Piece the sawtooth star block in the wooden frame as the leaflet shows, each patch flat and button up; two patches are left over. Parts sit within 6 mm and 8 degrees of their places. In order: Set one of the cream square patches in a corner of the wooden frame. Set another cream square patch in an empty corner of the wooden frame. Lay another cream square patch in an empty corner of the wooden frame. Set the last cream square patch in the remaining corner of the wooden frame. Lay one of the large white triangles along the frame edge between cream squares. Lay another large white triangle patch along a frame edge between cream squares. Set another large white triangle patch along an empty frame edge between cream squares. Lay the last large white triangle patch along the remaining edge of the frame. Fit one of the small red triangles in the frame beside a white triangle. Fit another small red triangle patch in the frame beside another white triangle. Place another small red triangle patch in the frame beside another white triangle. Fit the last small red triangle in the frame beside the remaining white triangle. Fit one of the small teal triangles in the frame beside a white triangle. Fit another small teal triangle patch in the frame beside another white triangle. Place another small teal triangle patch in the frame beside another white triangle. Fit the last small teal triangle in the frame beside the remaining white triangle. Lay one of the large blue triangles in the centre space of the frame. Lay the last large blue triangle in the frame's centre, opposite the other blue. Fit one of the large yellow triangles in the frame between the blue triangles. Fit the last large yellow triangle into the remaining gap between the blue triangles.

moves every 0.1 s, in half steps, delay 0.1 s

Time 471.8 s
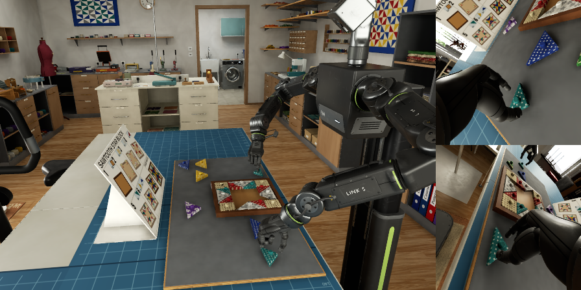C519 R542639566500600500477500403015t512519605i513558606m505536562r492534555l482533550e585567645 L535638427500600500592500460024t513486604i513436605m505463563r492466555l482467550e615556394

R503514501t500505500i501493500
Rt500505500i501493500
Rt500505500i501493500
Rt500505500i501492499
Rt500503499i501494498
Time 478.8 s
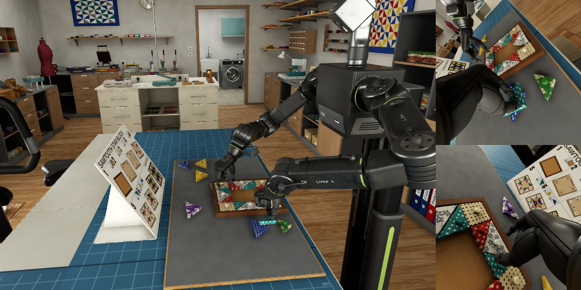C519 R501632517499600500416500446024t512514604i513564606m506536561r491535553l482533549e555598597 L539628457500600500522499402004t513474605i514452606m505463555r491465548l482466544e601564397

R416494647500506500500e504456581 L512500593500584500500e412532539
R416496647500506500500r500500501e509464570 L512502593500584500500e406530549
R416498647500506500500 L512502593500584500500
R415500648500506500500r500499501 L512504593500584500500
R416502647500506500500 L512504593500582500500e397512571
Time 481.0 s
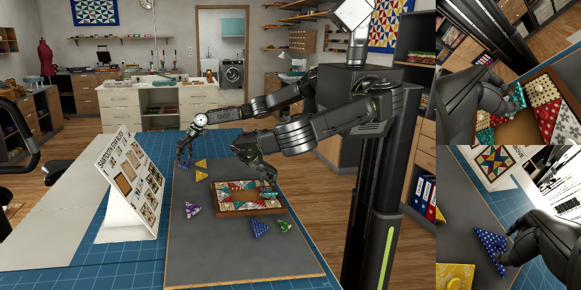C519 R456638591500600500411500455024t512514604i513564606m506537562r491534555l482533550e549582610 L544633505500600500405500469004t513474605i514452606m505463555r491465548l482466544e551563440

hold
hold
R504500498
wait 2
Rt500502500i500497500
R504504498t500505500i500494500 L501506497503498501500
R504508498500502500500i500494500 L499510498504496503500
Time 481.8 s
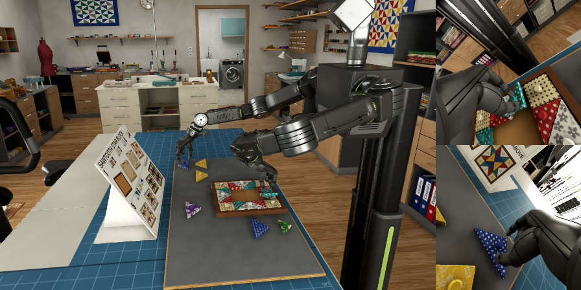C519 R456638590500600500411500455023t512514604i513564606m506537562r491534555l482533550e549582610 L544633504500600500405500469004t513474605i514452606m505463555r491465548l482466544e551563439

R504512498t500505500i500493500 L499514498504494503500
R504514498t500504500i500493500 L499516498504494503500
R504516498t500504500i500493500 L499516498
R504516498t500504500i500493500 L499516498
R504512498t500504500i501493500 L501516497501500502500
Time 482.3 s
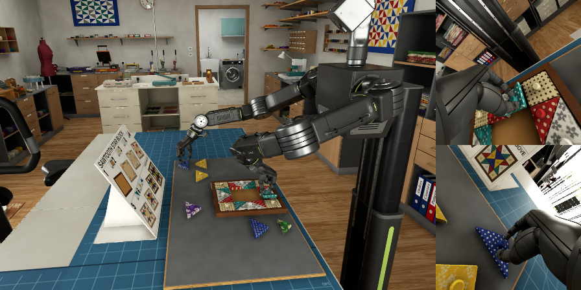C519 R456640590500600500410500456011t513521604i513553606m506537562r491534555l482533550e549583609 L543636504499600502406500466004t513474605i514452606m505463555r491465548l482466544e552565438

R504508498t500504500i500498499 L502516499
Rt500504500 L504516498
L506516499
Rt500504499i501493499 L508516498
Rt501507498i502489498m500500497r500500498l501500498 L508512498i500507498
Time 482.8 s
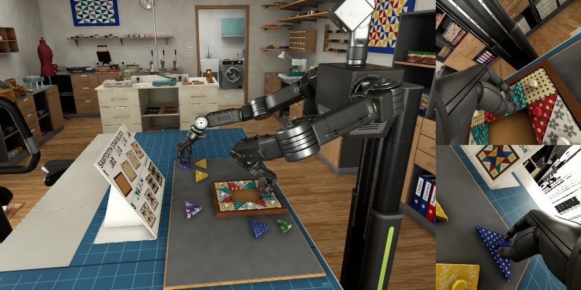C519 R457641590500600500410500456006t513525605i513550605m506537562r491534555l482533550e549583608 L543638504499600502406499466004t513475605i514453606m505463555r491465548l482466544e552566439

hold
Rt501507498i502490497r500500497
Ri501491497m500500497l500500498
R504502498r500500498
Rm500500497r500500498l500500498
R504494498 Lt501494498i501505498
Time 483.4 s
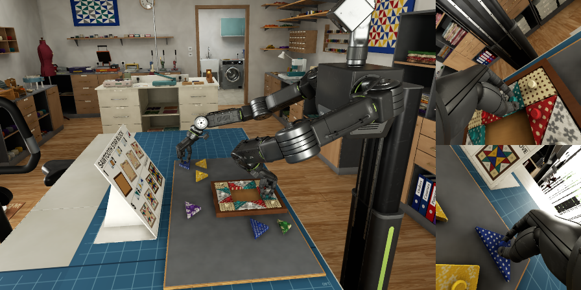C519 R456641590500600500410500456004t513525604i513547606m506537557r492534552l482533547e549583608 L544640504499600502406499466004t513474605i513453606m505463555r491465548l482466544e552567439

R502470499m500500498r500500498l501501498 L502500499t500499500i500501500
R504446495 Lt500501500i500499500
R515438485 L502498499t500502500i500499500
R532446470 L504494498t500502500i500498500
R556462444500498500500m500501499r500501499l500501499 L504482498t500502500i499497500
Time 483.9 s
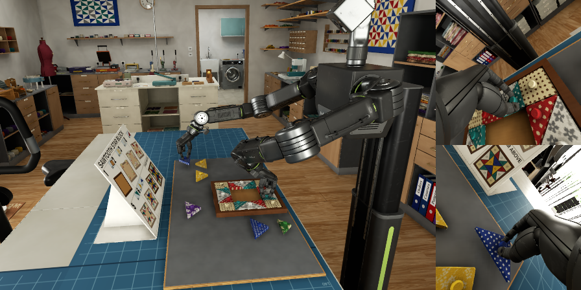C519 R458633588500600500410500456004t513525604i513547606m506537555r492534550l482534545e551581613 L544639504499600502406499466007t512477605i513451606m505463555r491465548l482466544e552566438

R577476422 L502472495500498500500t500506500i499491500m500500502r500500501l500500501
R592484405 L498466483500494500500t500510500i499487500r500500503l500500502
R599490396499496498500 L492466463500486500500t500510499i500487499m500502504r500501503l500501503
R602494393 L483472432500472500500t500505499m500501504
R602496393 L476482406499462498500t500501500r500500502
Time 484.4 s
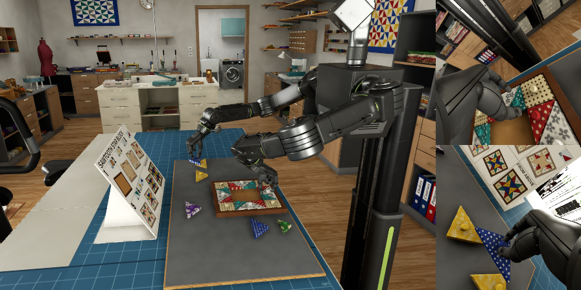C519 R473629573500600501411500455005t513525604i513547606m506538554r492535549l482535544e558584620 L543633501498600502407499462023t512486604i513438606m505464558r491465551l482466546e553564435

R602496393 L471492389499454498500m500499504r500500502l500500501
R604498392498498501500 L468498382499450498500l500500501
R603500395498496501500 L466506378499448498500r500500502l501500501
R603500395 L467516380499450498500l501500501
R601502396 L468522382497450499500r500500502l501500501
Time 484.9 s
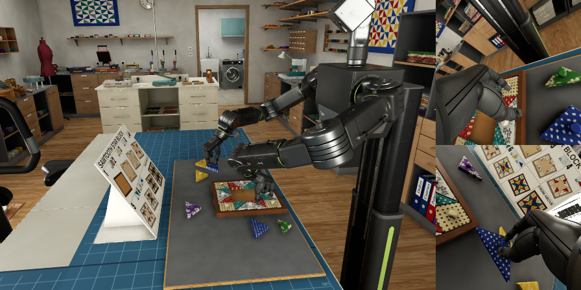C519 R495629550499600500412500453005t513525604i513547606m506538554r492535549l482535544e564590620 L536632476499600501427500432024t512486605i513435605m505463562r491466554l482467548e567562416

R601504396499498498500 L472526393497456499500l500500501
R599506396 L479530416497464499500l500500501
R600506398500496500500 L486526442497476499500r500501501
R600506398 L492520468
R600508398
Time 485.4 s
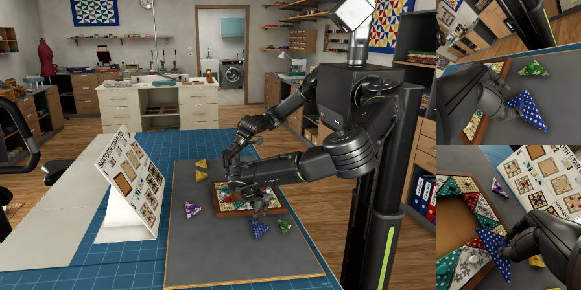C519 R512629532499600500412500452005t513525604i513547606m506538554r492535549l482535544e564597613 L532637461500600500444500417024t512486605i513435605m505463562r491466555l482467549e574563410

R597510400
R588514409500498500500
R569520433
R548524457
R527520479
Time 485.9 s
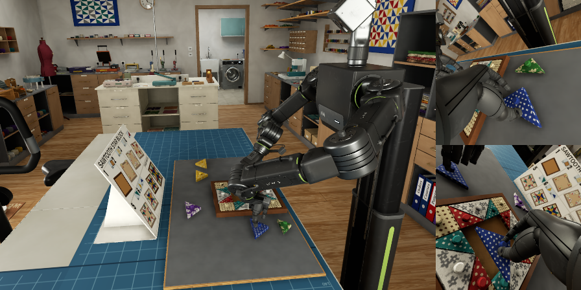C519 R530632514499600501413499451005t513525604i513547606m506538554r492535549l482535544e559599601 L531638459500600500445500417024t512486605i513435605m505463562r491466556l482467549e574563410

hold
L504500503
hold
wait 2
R500502500 L501502502t500495500i500503501
R498506501498500501500 L501506502t500494500i500504501
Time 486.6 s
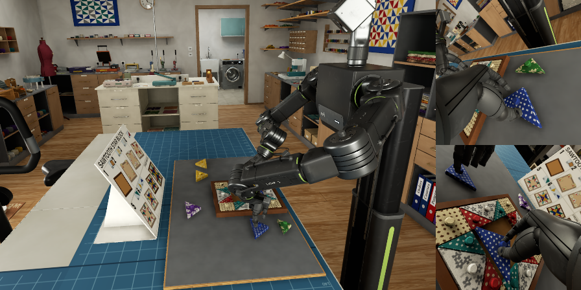C519 R532634512499600501413500451005t513525604i513547606m506538554r492535549l482535544e557598599 L531638460500600500445500417024t512486605i513435605m505463562r491466556l482467549e574563410

R496510502 L500510504501498502500t500494500i500505500
R496514505496500502500 L500514504t500495500i500507500
R496516505 L500514504t500495500i500507500
R497516504 L502516504t500495500i500506500
R501516502 L501514502t500495500i500507500
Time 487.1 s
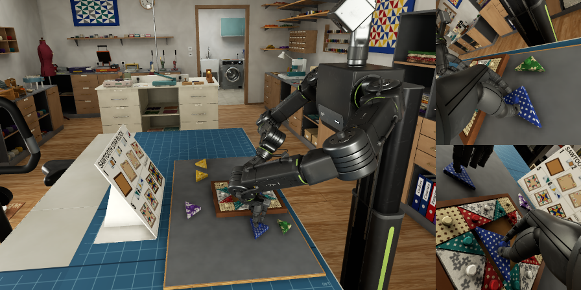C519 R531635512499600499413499451005t513525604i513547606m506538554r492535549l482535544e557599600 L531639460500600500445500416013t512479605i513443606m505463562r491466556l482467549e574564411

R501516502 L501512502t500495500i500507500
R503516501 Lt500495500i500507500
R504516503 Lt500494500i501507500
R505516502 Lt500496499i501505498
R505514502 Lt501492497i502509496m500500498r500500498l500500499
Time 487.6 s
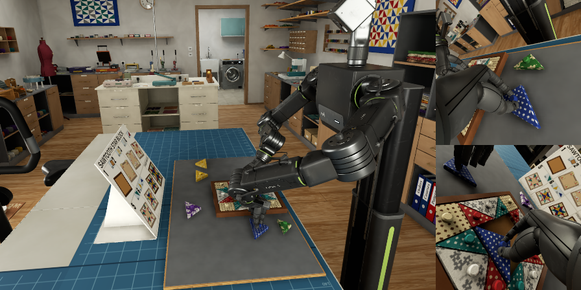C519 R531638512499600499413498451005t513525604i513547606m506538554r492535549l482535544e559600600 L531641460500600500445500416004t512473605i513450607m505463562r491466556l482467549e574565411

Li502510496m500500497l500500498
Lt501489497i502512497r500500497l501500498
Lm500500497l501499498
Lm500500497r500500498l501499498
hold
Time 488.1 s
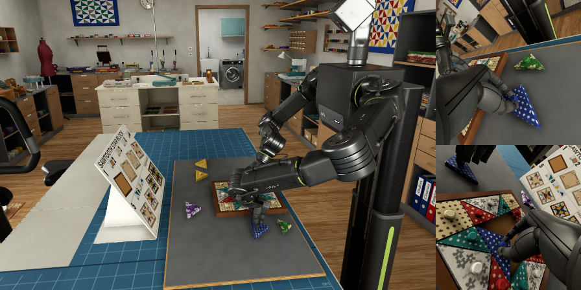C519 R531640512498600499413498451005t513525604i513547606m506538554r492535549l482535544e559600600 L531641460500600500445500416003t513473605i514451606m505463559r491467553l482466547e574565411

Rr500501499 Li501511496m500500497r500500498l500500498
R503500501t500504499i500496499 L503486501
Rt500499500i500501500r500499500 L503460501m500500498r500500498l500500498
R503498501r500499501 L501442506
R503496501t500498500i500502500 L498440514
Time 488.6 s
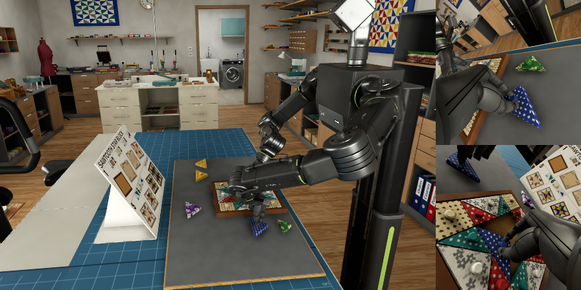C519 R531640512499600499413498451006t512524605i513548606m506538554r492535548l482535544e559600600 L531638460500600500445500416003t512473605i513451606m505463555r492467550l482466544e574564411

R504488503t500498500i500502500 L492454533m500500499r500499499
R502478504t500497500i499503500 L486468555
R497472511t500492500i499512500m500499503r500500502l500498502 L481482573500498500500
R487468523t500489500i499515500r500500504l500499502 L477488582
R470472547t500492500m500498504r500499503l501498503 L477492586
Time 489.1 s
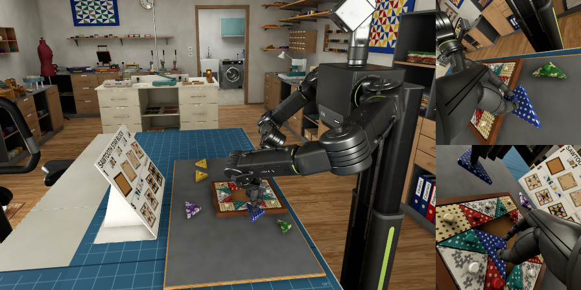C519 R531636513499600499413498451015t512518605i513555606m506537556r492534550l482534545e559599601 L528630469499600500446500416003t512473605i513451606m505463554r492466549l482466544e572562412

R451478575500502500500t500497500m500498504r500499503l500499504 L478494588502498499500r500499499
R436486598t500501500m499500505r500499502 L478498588
R427488612500502500500r500500503 L478500588501496502500
R424490618500502500500r500500502l500500501 L478500588
R422492619l500500501 L477502586
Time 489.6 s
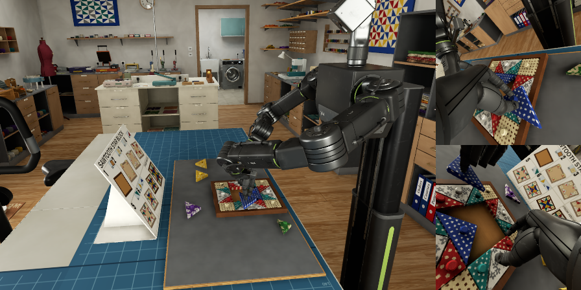C519 R520632529499600499413499451024t512514605i512565606m505536562r492533555l482533549e559592613 L523629486500600500447500415003t512473605i513451606m505463554r492465548l482466544e563564421

R422496619502504499500 L477504586501498502500
R422496619 L479506585
R422498619r500501500 L478508584500498500500
R422500619500502500500 L479510581500496500500
R422502619500504500500 L481516568
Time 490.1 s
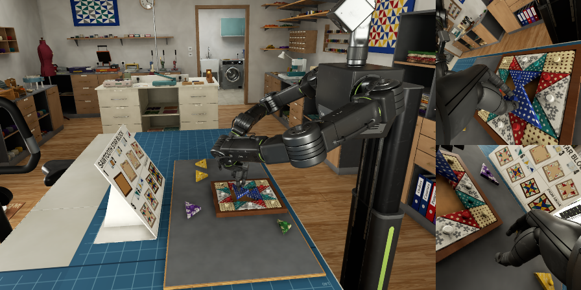C519 R502631555500600500412500452024t512514605i512565606m505536562r492534555l482533550e565579629 L518630504500600500448500414003t512473605i513451606m505463554r492465548l482466544e554568436

R422504619 L488522551
R421508618 L493520531
R421514618 L498514514
R424520614501504502500
R425524611
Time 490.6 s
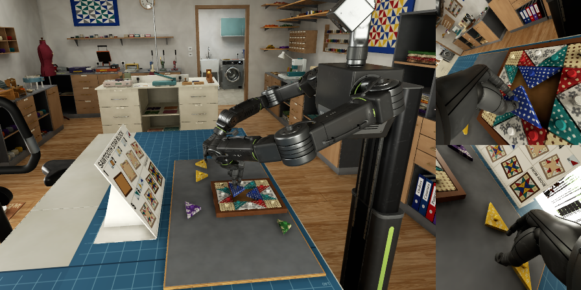C519 R486633578501600499411500454024t512514605i512565606m505536562r492534555l482533550e566574633 L516633511500600500449500414003t512473605i513451606m505463554r492465548l482466544e552570442

R437526596
R454528571
R473522543
hold
hold
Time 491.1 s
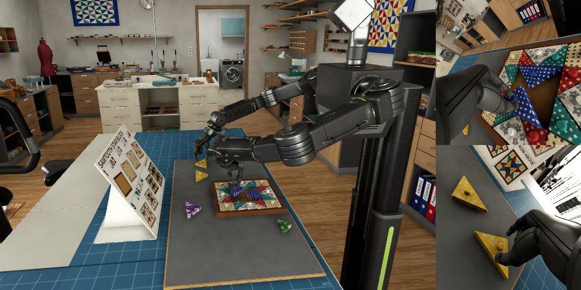C519 R477638592500600499411500455024t512514605i512565606m505536562r492534555l482533550e564574631 L516633512499600500449500414003t512473605i513451606m505463554r492465548l482466544e552570442

hold
R502502499
hold
Rt500501500i500497500
R504504498t500505500i500493500 L504504498503502501500
R504508495 L505508497504504500500
R504512495500502500500t500505500i500493500 L507512496
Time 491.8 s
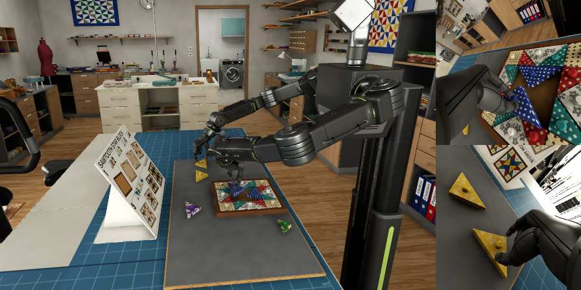C519 R477638593500600500411500455020t512516605i512561606m505536562r492534555l482533550e564575631 L516633511499600501449500414003t512473605i513451606m505463554r492465548l482466544e552570442

R504514495t500505500i500492500 L507514496504504500500
R504514498t500504500i500493500 L505514497
R504514498t500505500i501492500 L504514498
R504512498t500505500i501492500 L504514498
Rt500505500i501492500 L504514498
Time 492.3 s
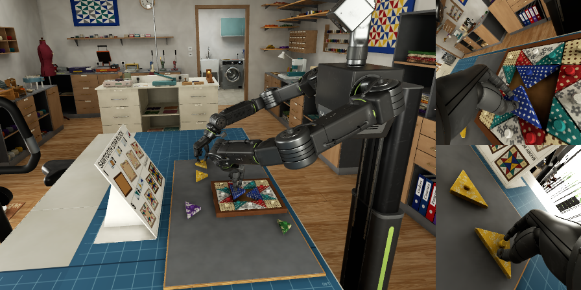C519 R477641592500600500410500456008t513523605i513551606m505536562r492534555l482533550e564576630 L516636511500600503447502415003t512473605i513451606m505463554r492465548l482466544e553572443

R502504499502500499500t500505500i501492499 L504516498
Rt500503499 L502516499
Rt501507497i502490496m500500498r500500498l501500499 L500516500
R504504500t501508497i502490496m500500497l501500498 L497514499
R504504500r500500497 L496512497
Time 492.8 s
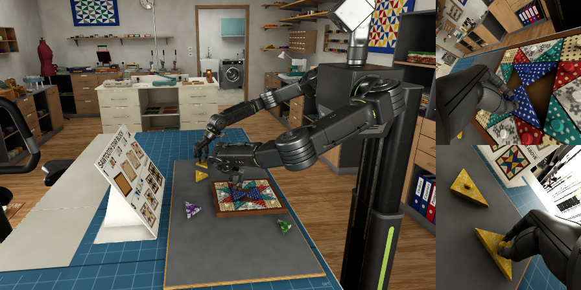C519 R477641592500600500410500456005t513524605i514547606m505537562r492534555l482533550e563576630 L516638511500600503447502415003t512473605i513451606m505463554r492465548l482466544e553574443

Rm501500497l500500498
Rr500500498l500500498
hold
Rm500500497r500500498l500500498
hold
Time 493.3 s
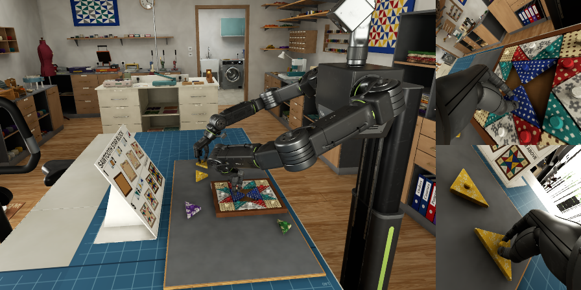C519 R477641592500600500410500456004t513525604i514547606m506537558r492534551l482533546e563576630 L516639511500600503447502415003t512473605i513451606m505463554r492465548l482466544e553574444

Lt501490497
R504488500m500501498r499501498l500501499 L504500498t500495499i501505499
R504460500 Lt500501500i500499500
R509442491500494500500 L504498498
R515438477500486500500 L504496498t500502500i500498500
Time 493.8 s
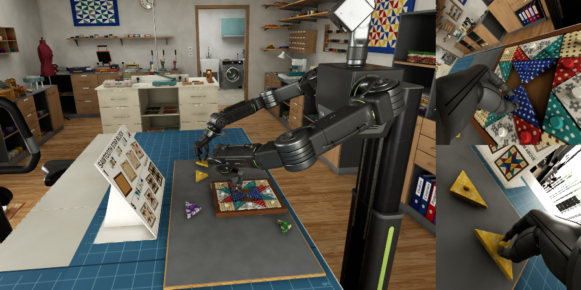C519 R477637592500600500411500455005t513525604i514547606m506538554r491535549l482534545e564574631 L516639511500600503447502415005t512475605i513450607m505463554r492465548l482466544e553574444

R532452449500472500500 L503488496t500502500
R552466421500454500500 L503478496t500503500i499497500
R565478396500438500500 L502470487500498500500t500507499i499491499m500500502r500501502l500501502
R575486384499430498500 L505464470500492500500t500511499i499487499r500502503l501502502
R579490378499426498500 L509464435499482498500i500488499m500501506r500501505l500501504
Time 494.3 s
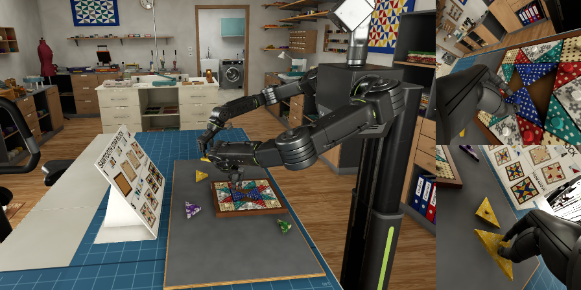C519 R486630578500600501428500430005t513525604i514547606m506538554r491535549l482534545e564573632 L516635510499600503448502415016t512481605i512442606m505463556r492466550l482467545e553572441

R581494374497424499500 L513468394499470498500t500505500e542468399
R580496373498424501500 L516468361499460498500m500500505l500500502e563462377
R580498373498424501500 L520464343499454498500r500500502l500500501
R580500373500424500500e457518452 L522458338499452498500l500500501
R581502374500422500500e453518443 L521454336499452498500m500500501r500500502l500500501
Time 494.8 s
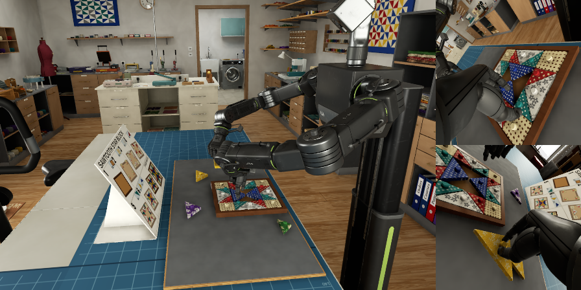C519 R500629556500600500467500406005t513525604i514547606m506538554r491535549l482534545e561575629 L518628488499600502469502405024t512486605i513435605m505463561r492466554l482467548e562567423

R581506374500424500500 L521454336497452499500i500501500l501500501
R580508377500424500500 L521454336497452499500l501500501
R578512381500426500500 L520454339497452499500
R577516383499428498500 L520456343499454498500l500500501
R566520401497438499500 L517462367499462498500e577462458
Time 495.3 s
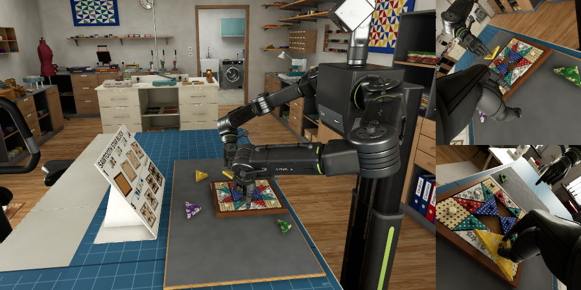C519 R516630531499600500519500402005t513525604i514547606m506538554r491535549l482534545e552580616 L522619455499600501502501400024t512486605i513436605m505463562r492466556l482467550e584559403

R550524427498454501500 L515472402499472498500e558472472
R531520455498472501500 L510482441497482499500e535480484
hold
hold
L502500499
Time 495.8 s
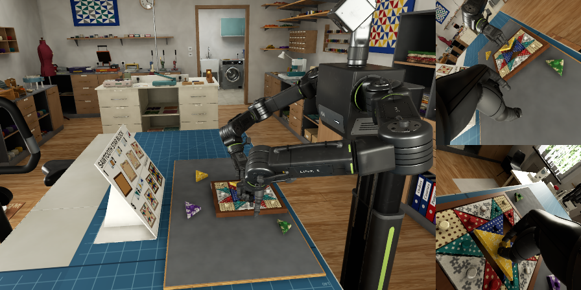C519 R524633519499600499543500410005t513525604i514547606m506538554r491535549l482534545e547585603 L524614438500600500518500402024t512486605i513436605m505463562r492466556l482467550e595555397

hold
R503502501500500500500
hold
hold
R502502504 L502500504
R501502506 L501500506
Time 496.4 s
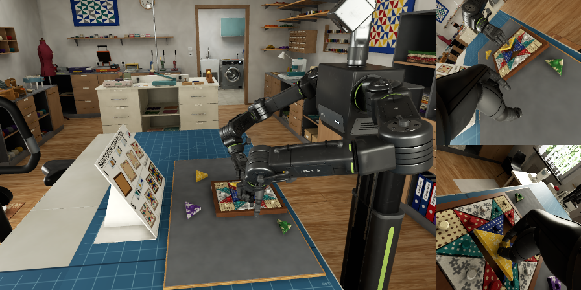C519 R524634518500600500544500410005t513525604i514547606m506538554r491535549l482534545e547585603 L524614438500600500518500402024t512486605i513436605m505463562r492466556l482467550e595555397

hold
L503500505
R502502504
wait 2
R501504502
R501508502498502496500
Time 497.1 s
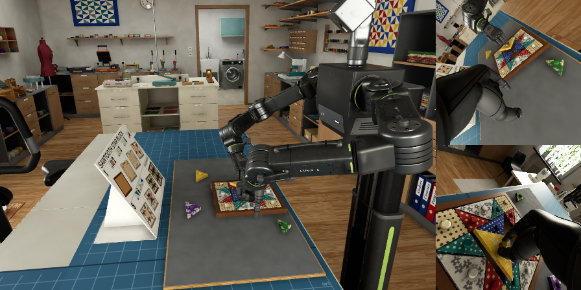C519 R524634519500600499544500410005t513525604i514547606m506538554r491535549l482534545e548585603 L524614439500600500518500402024t512486605i513436605m505463562r492466556l482467550e595555397

R501512502498504496500
R501516502498504496500
R501516502498504496500
R501516502
R501516502
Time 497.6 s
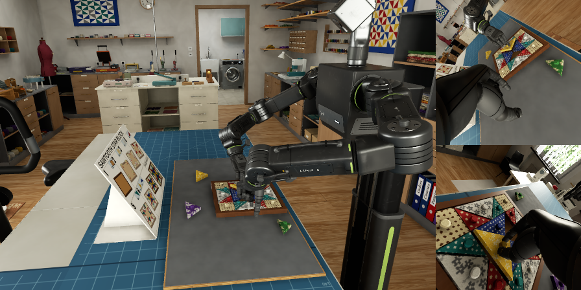C519 R524636519502600499542498409005t513525604i514547606m506538554r491535549l482534545e548586603 L524614439500600500518500402024t512486605i513436605m505463562r492466556l482467550e595555397

R501518502
R501518502
R502516504
R502514504
hold
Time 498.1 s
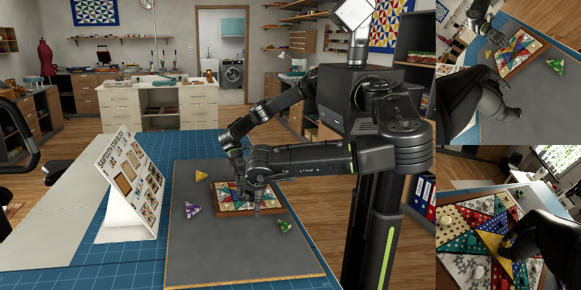C519 R523639519503600498541497409005t513525604i514547606m506538554r491535549l482534545e549587602 L524614439500600500518500402024t512486605i513436605m505463562r492466556l482467550e595555397

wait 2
Rt500506499i500493498l500501499
Rt500502499i500498499l500501500
R502500504t500499500i500501500l500500501
R501498502t500499500l500499501
R501496502t500498500i500502500l500499500
R501484502t500497500i500502500
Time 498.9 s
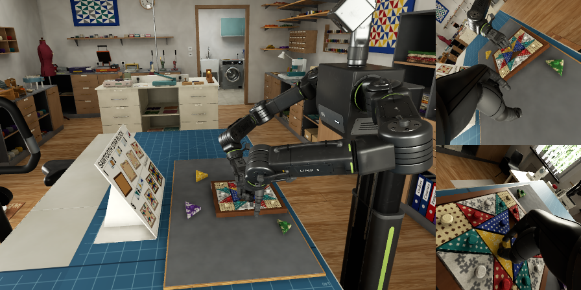C519 R523640519502600498541497409007t512523604i514548606m506538554r491535549l481534545e549587603 L524614439500600500518500402024t512486605i513436605m505463562r492466556l482467550e595555397

R500474504t500494500i499507500m500500501r500500501l501500501
R492466511500504500500t500490500i499514499m500499504r500499504
R482466521500510500500t500490500i499515499m500500504r500500503
R459472539501522502500t500494500m500499505r500500503l500500501
R441480555501534502500t500499500i500505500m500500505r500501503l500500501
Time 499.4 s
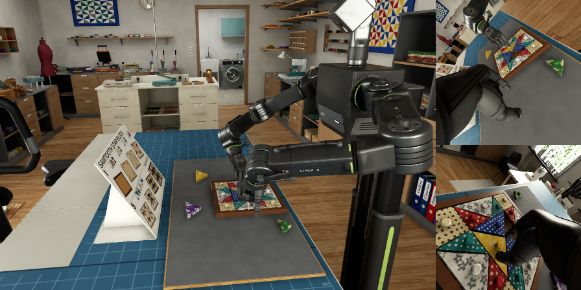C519 R522635520502600498540498408021t512514604i513560605m506537557r491534551l482534546e548586604 L524614439500600500518500402024t512486605i513436605m505463562r492466556l482467550e595555397

R428488569501542502500t500502500i500501500r500500502l500500501
R421492577502544499500r500500502l500500501
R417496579502546499500l500500501
R416498577503546501500l500500501
R416500577501546502500r500499501l500500501
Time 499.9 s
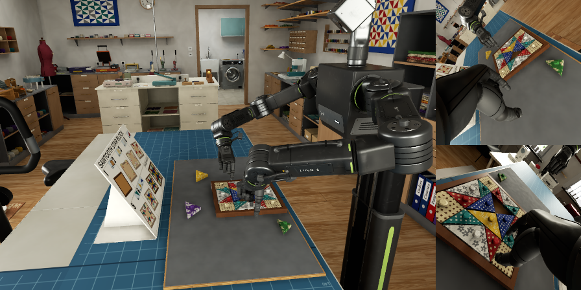C519 R506632534502600499511499401024t512514604i513565605m506537562r491535554l481534547e551582612 L524614439500600500518500402024t512486605i513436605m505463562r492466556l482467550e595555397

R416502577501546502500l501500501
R415510580501546502500l501500501
R417518579502546504500
R419524578502546504500l500500501
R425528573504542503500
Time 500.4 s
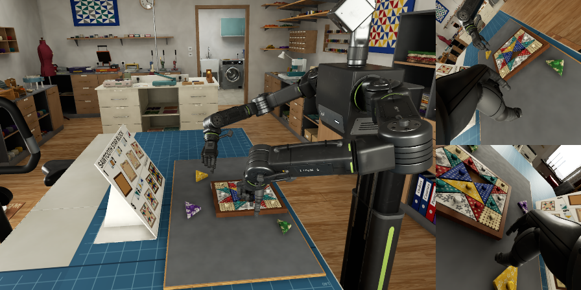C519 R489633549501600499479499402024t512514604i513565605m506537562r491534555l482534549e552581615 L524614439500600500518500402024t512486605i513436605m505463562r492466556l482467550e595555397

R440528558503534501500
R458528540501524502500
R478520523501514502500
hold
R497506504
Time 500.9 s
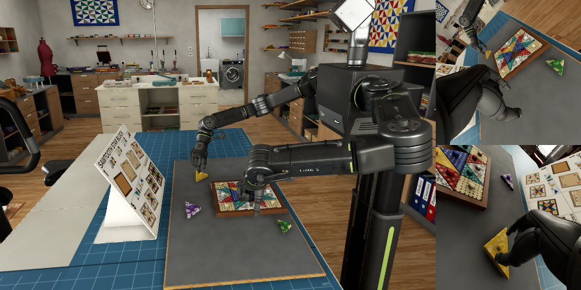C519 R479638558501600500461500408024t512514604i513565605m506537562r491534555l482533549e551581613 L524614439500600500518500402024t512486605i513436605m505463562r492466556l482467550e595555397

hold
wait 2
Rt500503500i500498500l501499501
R503506501t500505500i500496500
R503510501i500496500
R503512501t500504500i500496500
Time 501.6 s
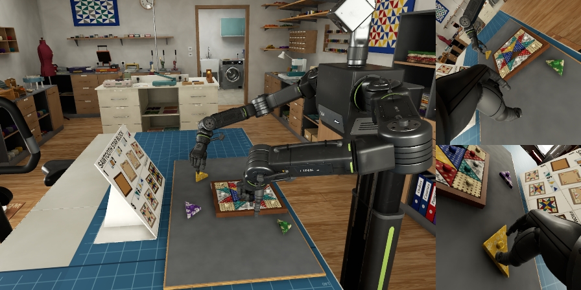C519 R478638559500600500460500408021t512516604i513563605m506537562r491534555l482533550e551582613 L524614439500600500518500402024t512486605i513436605m505463562r492466556l482467550e595555397

R501514502t500504500i500496500
R501514502i500496500
R503514501t500504500i500496500
R503510501t500504500i500496500
Rt500504500i500496500
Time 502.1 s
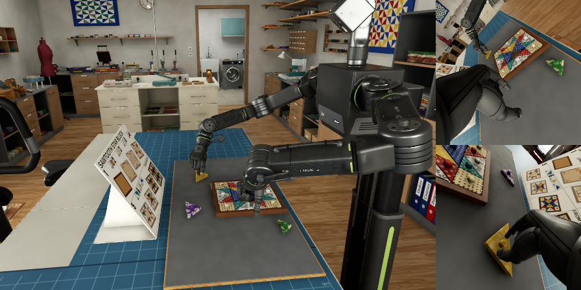C519 R478641559500600500460500408013t513522604i513557605m506537562r491534555l482533550e551583612 L524614439500600500518500402024t512486605i513436605m505463562r492466556l482467550e595555397

Rt500504500i500496500
Rt500504500i500496500
Rt500504500i500496500
Rt500504500i501495500
Rt500499500i501495500
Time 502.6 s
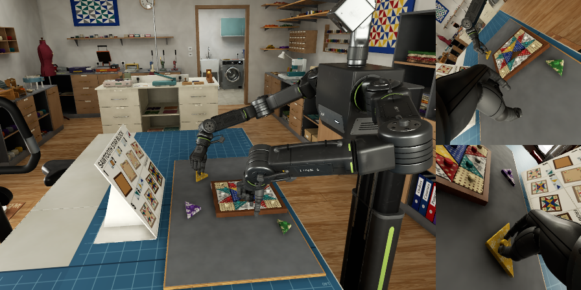C519 R478641559500600500460500408004t513527605i513552606m506537562r491534555l482533550e551583612 L524614439500600500518500402024t512486605i513436605m505463562r492466556l482467550e595555397

Rt500503499i500496499
Rt501508497i501493497m500500498r500500498l500500498
Ri501493497m500500497
R501498502t500509498i501492498r500500497
R503476501m500500497l501500498
R504450500r500500498
R512440492500492500500t501508498m500500497r500500498l501500498
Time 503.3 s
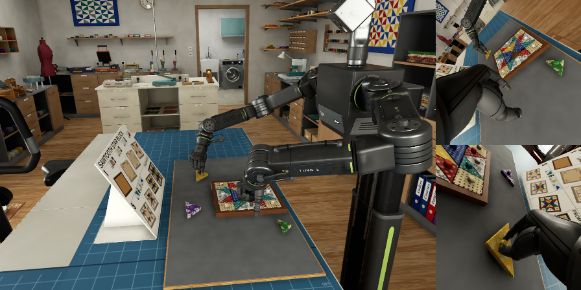C519 R478638559500600500460500408003t512528605i513550606m506537558r492533552l483533547e551582613 L524614439500600500518500402024t512486605i513436605m505463562r492466556l482467550e595555397

R521444480500482500500
R540458455500462500500m500500497r500500498l500500498
R556472435500446500500
R569482419500432500500
R576488411499428498500
